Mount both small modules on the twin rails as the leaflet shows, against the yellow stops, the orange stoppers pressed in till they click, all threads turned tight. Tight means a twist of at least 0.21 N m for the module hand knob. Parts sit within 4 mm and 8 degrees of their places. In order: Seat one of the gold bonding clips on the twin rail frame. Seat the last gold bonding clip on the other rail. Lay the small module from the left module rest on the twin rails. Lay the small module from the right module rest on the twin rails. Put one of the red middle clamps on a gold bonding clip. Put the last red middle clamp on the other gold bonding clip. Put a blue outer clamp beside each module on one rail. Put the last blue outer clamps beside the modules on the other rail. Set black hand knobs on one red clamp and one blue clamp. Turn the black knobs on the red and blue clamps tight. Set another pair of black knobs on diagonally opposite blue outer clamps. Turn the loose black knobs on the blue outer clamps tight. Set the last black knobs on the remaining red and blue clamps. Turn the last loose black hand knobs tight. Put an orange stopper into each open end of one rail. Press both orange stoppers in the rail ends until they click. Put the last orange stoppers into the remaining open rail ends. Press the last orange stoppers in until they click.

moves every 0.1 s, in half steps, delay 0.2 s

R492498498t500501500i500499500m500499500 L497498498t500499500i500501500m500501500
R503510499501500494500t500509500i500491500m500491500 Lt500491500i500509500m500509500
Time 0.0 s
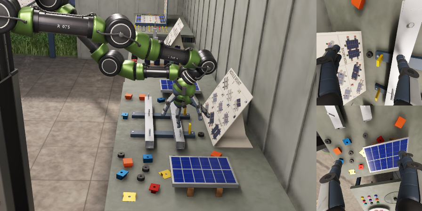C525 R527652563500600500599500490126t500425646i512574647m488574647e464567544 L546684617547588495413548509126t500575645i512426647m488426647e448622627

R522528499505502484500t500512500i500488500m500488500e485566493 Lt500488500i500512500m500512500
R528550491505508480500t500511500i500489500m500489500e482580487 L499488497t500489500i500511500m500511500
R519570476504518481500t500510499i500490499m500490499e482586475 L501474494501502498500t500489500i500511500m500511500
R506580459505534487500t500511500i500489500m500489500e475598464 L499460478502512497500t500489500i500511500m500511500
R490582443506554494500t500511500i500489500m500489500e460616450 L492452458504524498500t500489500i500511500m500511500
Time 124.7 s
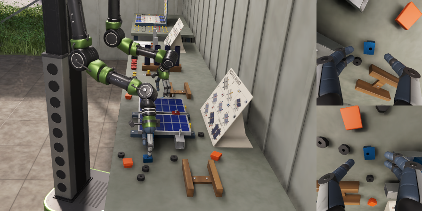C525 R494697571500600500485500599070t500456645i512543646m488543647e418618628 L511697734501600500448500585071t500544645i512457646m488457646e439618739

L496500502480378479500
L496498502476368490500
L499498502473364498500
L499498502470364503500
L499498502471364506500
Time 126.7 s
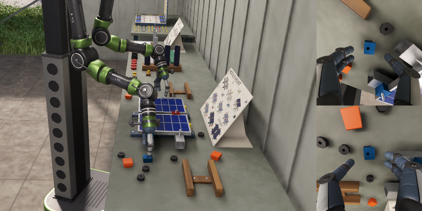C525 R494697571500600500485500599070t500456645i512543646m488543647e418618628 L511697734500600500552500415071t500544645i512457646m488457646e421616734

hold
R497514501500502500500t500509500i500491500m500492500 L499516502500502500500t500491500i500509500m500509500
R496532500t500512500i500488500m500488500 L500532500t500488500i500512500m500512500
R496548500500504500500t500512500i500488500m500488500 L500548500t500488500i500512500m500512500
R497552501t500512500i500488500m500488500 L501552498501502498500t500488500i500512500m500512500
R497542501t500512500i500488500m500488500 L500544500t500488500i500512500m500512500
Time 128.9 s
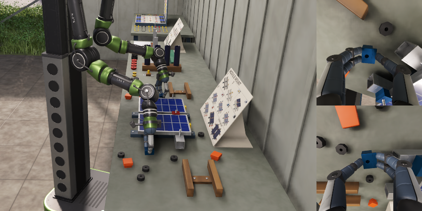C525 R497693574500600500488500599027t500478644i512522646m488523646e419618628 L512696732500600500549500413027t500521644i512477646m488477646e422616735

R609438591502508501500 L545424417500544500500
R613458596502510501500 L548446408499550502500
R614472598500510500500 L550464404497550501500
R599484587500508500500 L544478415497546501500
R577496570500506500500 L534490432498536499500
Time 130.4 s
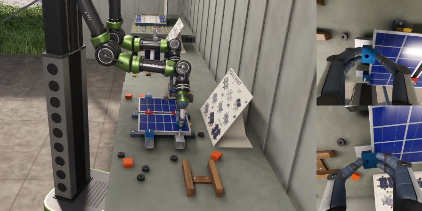C525 R530681602500600500497500600027t500478644i512522646m488523646e445611629 L527681706500600500503500400027t500521644i512477646m488477646e441618738

hold
R498500499
R498504499500502500500 L497504501
R497506501 L498508499
R497510501 L500512500
R497512501500502500500 L500512500
R497512501 L499512502501498498500
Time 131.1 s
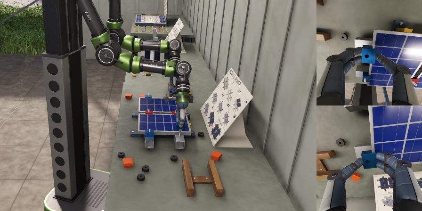C525 R530682602500600500498500600027t500478644i512522646m488523646e445611629 L527682706500600500503500400027t500521644i512477646m488477646e441618738

R497512501 L497510501
R498512499 L497512501
R498512499 L497512501
R498512499 L497512501
R497512498 L499512502
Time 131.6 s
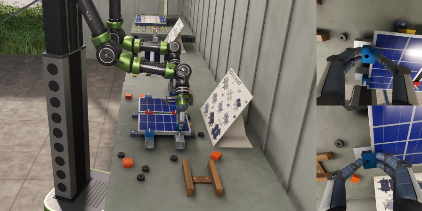C525 R530685602500600500498500600027t500478644i512522646m488523646e446610629 L527685706501600501504500400027t500521644i512477646m488477646e441618738

R497512498 L499512502
R498512499 L499512502
R498512499 L497512501
R498512499 L497512501
R498512499 L497512501
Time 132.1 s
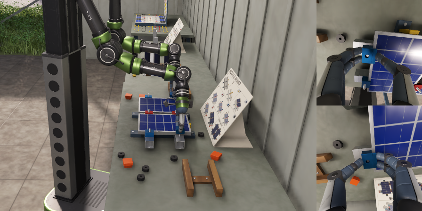C525 R530688602500600500498500600027t500479644i512523646m488523646e447610629 L527688706501600500504500400027t500522644i512478646m488478646e441618738

R498512499 L499512502
R498508499 L499508502
R498504499
hold
hold
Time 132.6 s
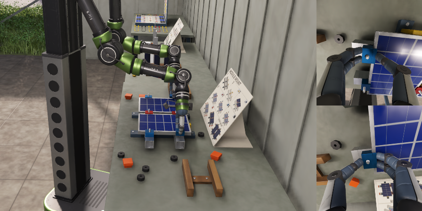C525 R530690602500600500498500600027t500479644i512523646m488523646e447609629 L527690707501600501504500400027t500522644i512478646m488478646e442618738

hold
Rt500511497i500490497m500490497 L497500501t500489496i500510497m500510497
Rt500501500i500499500m500499500 Lt500499500i500501500m500501500
Rt500499500i500501500m500501500 Lt500501500i500499500m500499500
Rt500498500i500503500m500503500 Lt500502500i500497500m500497500
Rt500497500i500503500m500503500 Lt500503500i500496500m500496500
Rt500492500i500507500m500507500 Lt500507500i500492500m500493500
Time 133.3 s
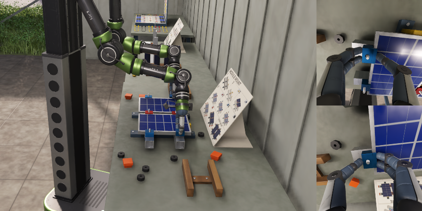C525 R530690602500600500498500600031t500477645i512524646m488525646e448609629 L527690707501600501504501400031t500524645i512476647m488476646e442618738

Rt500488500i500510500m500510500 Lt500511500i500490500m500490500
Rt500490500
Rt500493501
Lt500502501
hold
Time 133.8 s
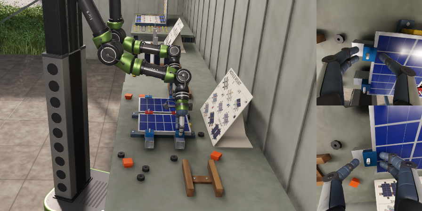C525 R530690602500600500498500600052t500465645i512534646m488534646e447609629 L527690707501600501504501400051t500535645i512466647m488467646e442618738

hold
R497494501 L498494499
R497486501 L497486501
R497480501 L497480501
R498476499 L497476501
R498480499 L497480501
